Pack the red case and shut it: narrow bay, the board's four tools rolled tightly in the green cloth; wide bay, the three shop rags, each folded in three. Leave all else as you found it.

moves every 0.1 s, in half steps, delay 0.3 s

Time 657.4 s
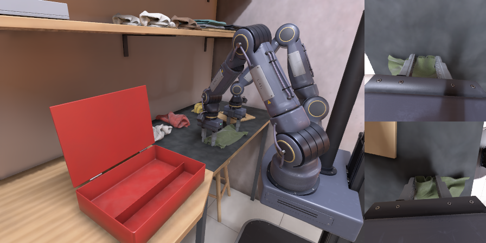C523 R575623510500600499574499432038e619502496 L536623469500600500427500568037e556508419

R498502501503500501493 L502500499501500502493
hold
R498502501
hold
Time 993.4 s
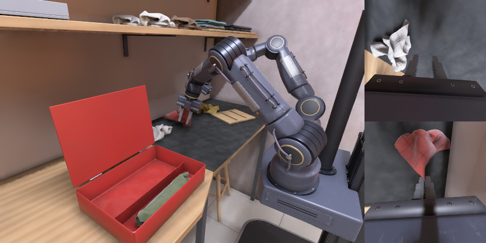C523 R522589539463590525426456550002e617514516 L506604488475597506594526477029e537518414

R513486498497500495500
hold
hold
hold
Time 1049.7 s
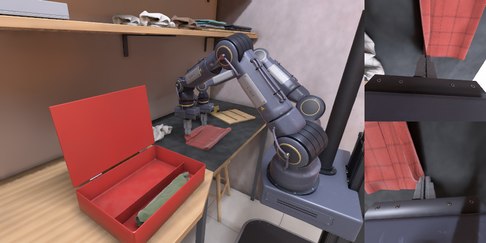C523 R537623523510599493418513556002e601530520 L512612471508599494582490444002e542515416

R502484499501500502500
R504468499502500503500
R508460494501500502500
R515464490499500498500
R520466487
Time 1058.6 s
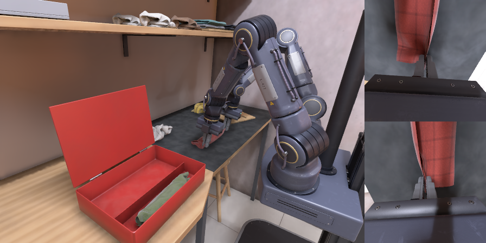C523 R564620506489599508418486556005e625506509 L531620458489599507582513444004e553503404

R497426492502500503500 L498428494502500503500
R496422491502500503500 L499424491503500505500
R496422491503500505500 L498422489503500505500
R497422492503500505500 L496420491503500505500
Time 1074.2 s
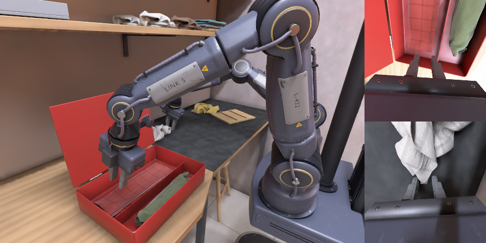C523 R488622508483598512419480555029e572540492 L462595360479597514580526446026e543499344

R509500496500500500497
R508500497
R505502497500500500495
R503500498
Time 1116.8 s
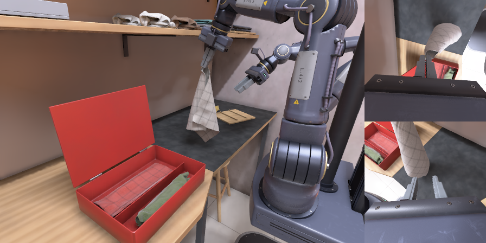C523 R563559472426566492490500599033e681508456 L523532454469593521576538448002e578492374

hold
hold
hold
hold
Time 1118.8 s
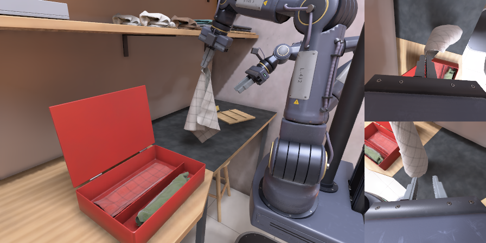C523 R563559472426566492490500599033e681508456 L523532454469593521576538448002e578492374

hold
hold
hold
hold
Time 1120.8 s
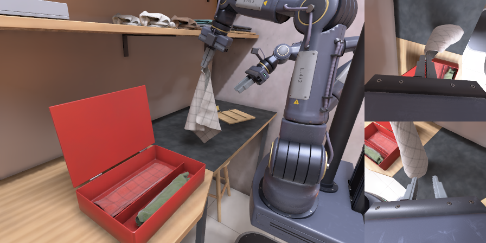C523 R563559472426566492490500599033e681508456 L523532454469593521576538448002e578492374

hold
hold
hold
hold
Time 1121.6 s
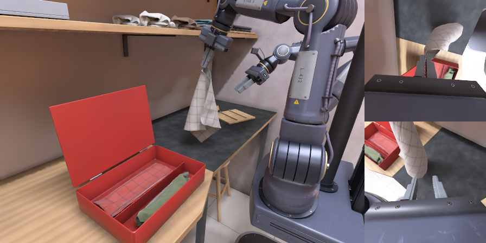C523 R563559472426566492490500599033e681508456 L523532454469593521576538448002e578492374

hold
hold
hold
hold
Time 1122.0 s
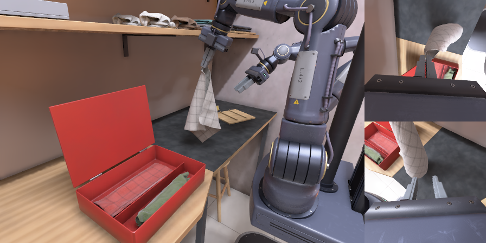C523 R563559472426566492490500599033e681508456 L523532454469593521576538448002e578492374

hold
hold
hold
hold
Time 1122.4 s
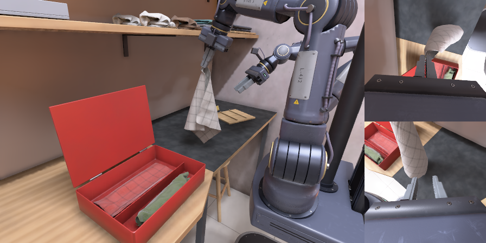C523 R563559472426566492490500599033e681508456 L523532454469593521576538448002e578492374

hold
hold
L501498497505486497500
L500498500510472493500
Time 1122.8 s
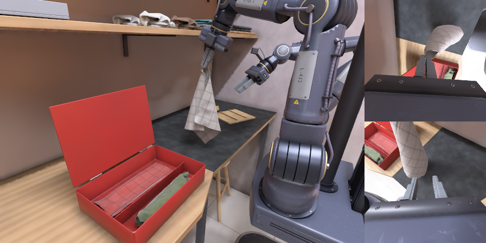C523 R563559472426566492490500599033e681508456 L523532454469593521576538448002e578492374

L500500500512466492500
L500500500514464493500
L499500498514464493500
L500500500512464492500
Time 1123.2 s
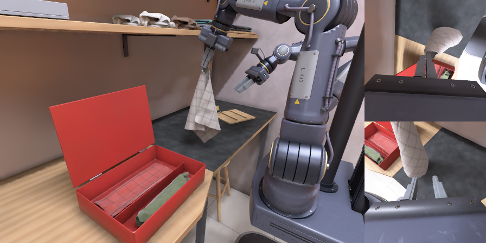C523 R563559472426566492490500599033e681508456 L523532454469593521584537460002e579492374

L500500500512464492500
L500498500512464492500e505500504
L502498499513466491500
L499500498513466491500
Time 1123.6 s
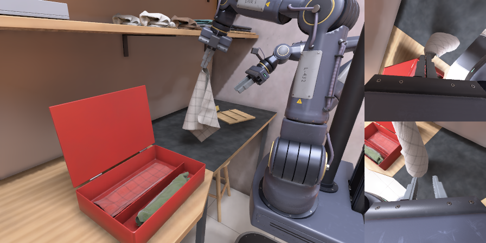C523 R563559472426567492490500599033e681508456 L523532454468592521593535486002e581493376

L500500500513466494500
L500500500513464494500
L500500500512464492500
L500500500513464491500
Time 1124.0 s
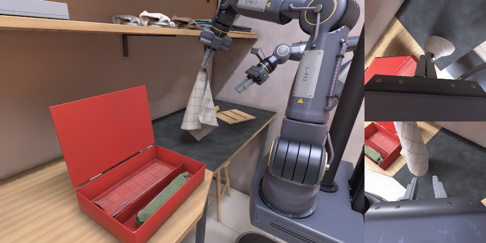C523 R563559472426566492490500599033e681508456 L523532454468592522595529513002e583493377

L500498500513466491500
L500498500513466491500
L500498500512466492500
L500500500513464494500
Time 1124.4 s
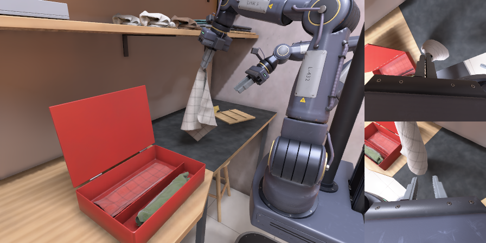C523 R563559472426567492490500599033e681508456 L523532455468592522589522539002e586494379

L500500500513464494500
L499500498513464491500
L499500498513466491500
L499500498513466491500
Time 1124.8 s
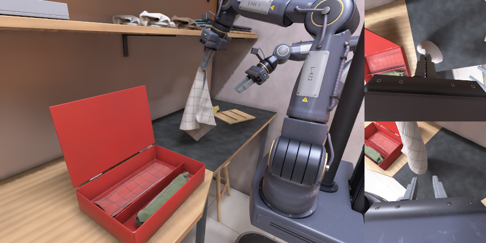C523 R563559472426566492490500599033e681508456 L523532456467592522577513562002e588495381

L500498500514466493500e506504506
L500498500514464493500
L500500500512464492500
L500500500512466492500
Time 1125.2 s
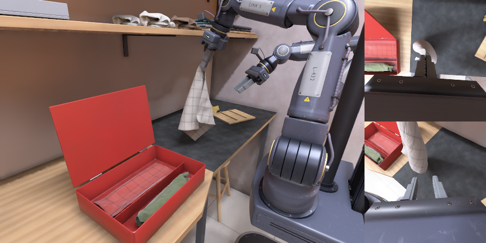C523 R563559472426566492490500599033e681508456 L523532456467592522560502580002e590496384

L500500500513466491500
L500498500514464493500
L500500500513466491500
L499500498513466491500
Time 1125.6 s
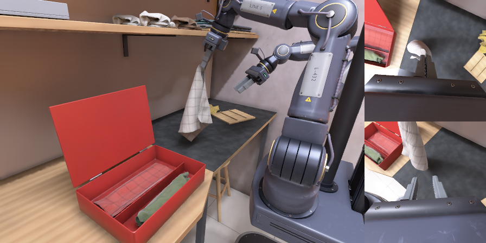C523 R563559472426566492490500599033e681508456 L523532456467592522537491592002e592497386

L499500498513466491500
L500498500513466494500
L500498500514464493500
L499500498512468492500
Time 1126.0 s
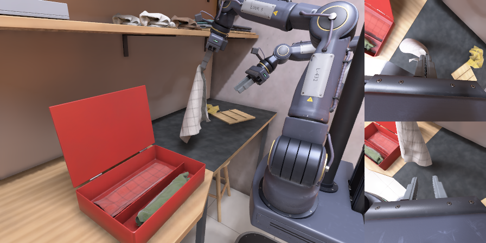C523 R563559472426566492490500599033e681508456 L523532457467592523512480597002e594498388

L499500498508480494500
hold
hold
hold
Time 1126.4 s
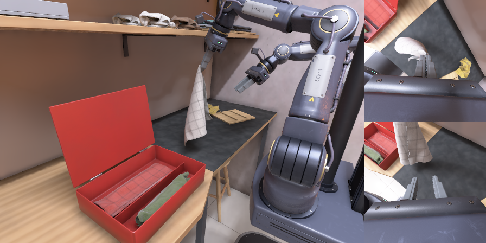C523 R563559472426566492490500599033e681508456 L523532457466591523488472595002e597500391

hold
hold
hold
hold
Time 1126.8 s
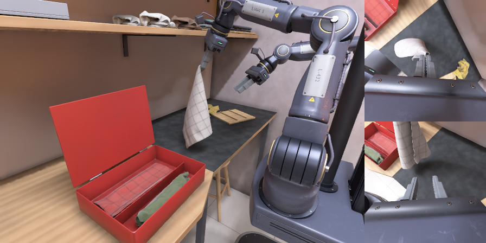C523 R563559472426566492490500599033e681508456 L523532457466591523487471595002e597500392

hold
hold
hold
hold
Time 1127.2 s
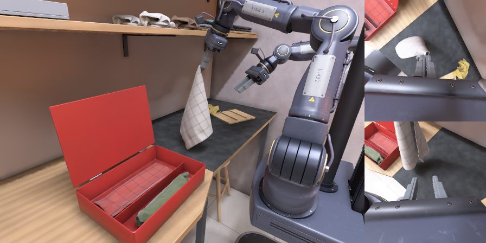C523 R563559472426566492490500599033e681508456 L523532457466591523487471595002e597500391

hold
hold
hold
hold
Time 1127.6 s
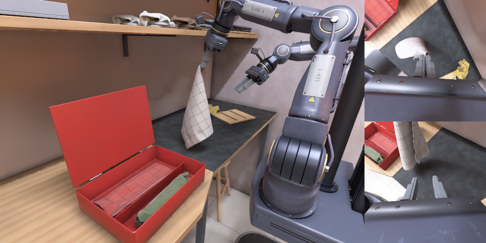C523 R563559472426566492490500599033e681508456 L523532457466591523487471595002e597500391

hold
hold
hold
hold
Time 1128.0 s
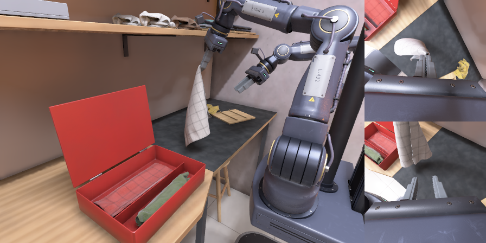C523 R563559472426566492490500599033e681508456 L523532457466591523487471595002e597500391

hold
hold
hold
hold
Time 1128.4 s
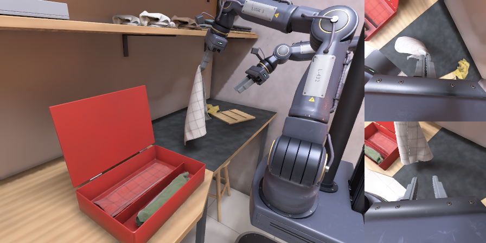C523 R563559472426566492490500599033e681508456 L523532457466591523487471595002e597500391

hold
R487510480501506502500
R473522463502512506500
R469530454501514509500
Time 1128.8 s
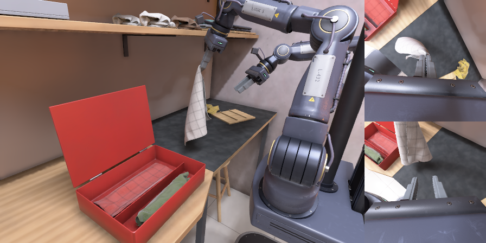C523 R563559472426566492490500599033e681508456 L523532457466591523487471595002e597500391

R469530454499514510500
R470528455499514510500
R468526456499514510497
R470524460501512509500
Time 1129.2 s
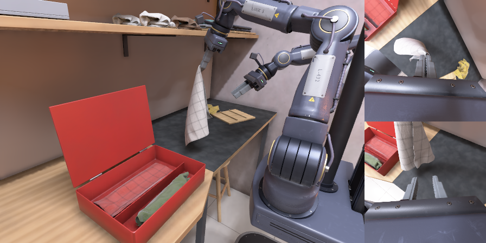C523 R558563465423563499498499600033e679506455 L523532457466591523487471595002e597500392

R474520462501510509500
R475520466500508507500
R472522473500508507500
R468522481500510507500
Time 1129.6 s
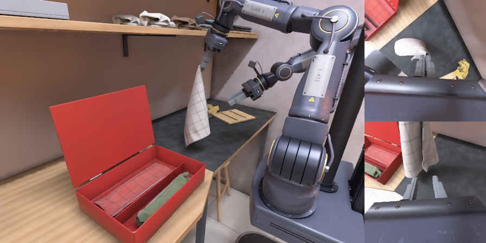C523 R552569457419558507508499600031e670500448 L523532457466591523487471595002e597500392

R464522490500510507500
R463522499500508507500
R463522506502508506500
R466520506501508504500
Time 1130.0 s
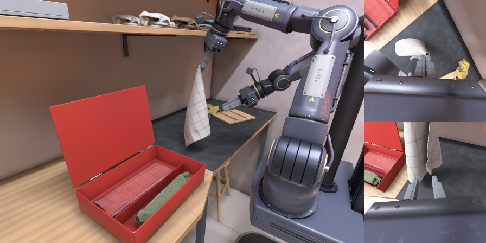C523 R546574453417554513516500599030e658496435 L523532457466591523487471595002e597500392

R481510503
hold
R502498499
hold
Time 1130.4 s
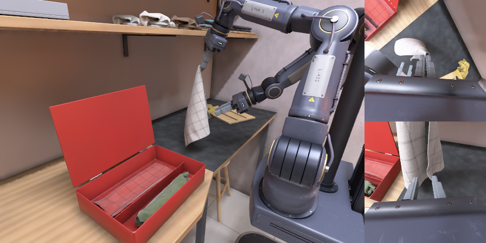C523 R538578454416550518521500598030e642494427 L522532457466591523487471595002e597500391

hold
hold
hold
hold
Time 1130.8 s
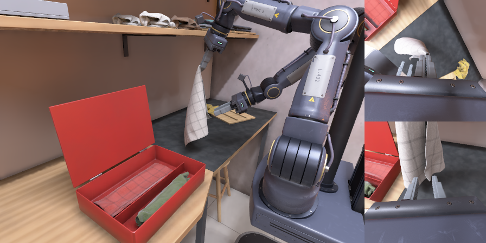C523 R538578454416550518521500598030e641493427 L523532457466591523487471595002e597500391

hold
hold
hold
hold
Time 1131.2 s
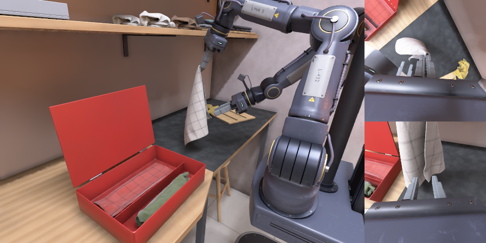C523 R538578454416550518521500598030e641493427 L523532457466591523487471595002e597500391

R494504502
R486510505
R481512508
R481512508
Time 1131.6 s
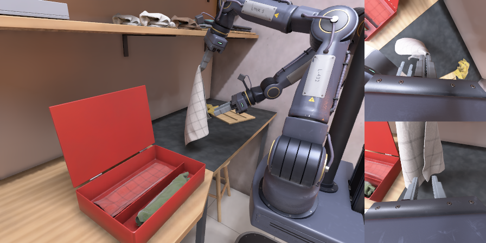C523 R538578454416550518521500598030e641493427 L523532457466591523487471595002e597500391

R481512508501500502500
R480512506
R480510506
R483510507
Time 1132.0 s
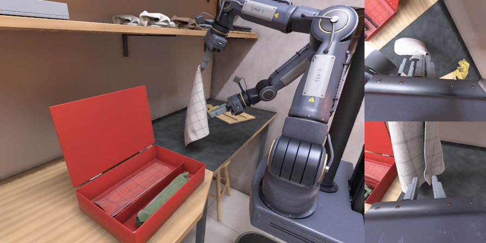C523 R534581456416550518521500598030e633493428 L523532457466591523487471595002e597500391

R491506504
hold
hold
R502500499500500500489
